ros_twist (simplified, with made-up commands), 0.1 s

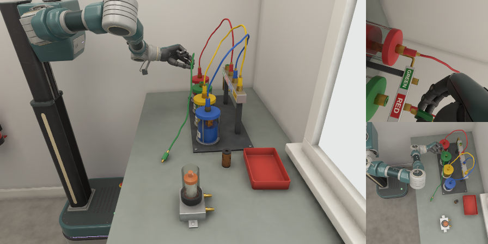R 578 -26 1039, 82 -44 -37, 52 84 14, 10, tips 16 33 124, 24 58 125, 7 59 125, -10 43 56, -22 41 51. Base. Camera 539 -1080 1356, 0 87 -49, 100 -2 -5

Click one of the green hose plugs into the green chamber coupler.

twist: {linear: {x: 0.132, y: 0.015, z: -0.015}, angular: {x: -0.55, y: -0.30, z: 0.31}}
gripper: {position: 0.000}
thumb: {thumb_x: 0.000, thumb_y: 0.000, thumb_z: 0.000}
index: {index_x: 0.000, index_y: 0.000, index_z: 0.000}
middle: {middle_x: 0.000, middle_y: 0.000, middle_z: 0.000}
ring: {ring_x: 0.000, ring_y: 0.000, ring_z: 0.000}
little: {little_x: 0.000, little_y: 0.000, little_z: 0.000}
cmd_vel: {linear: {x: 0.000, y: 0.000}, angular: {z: 0.00}}
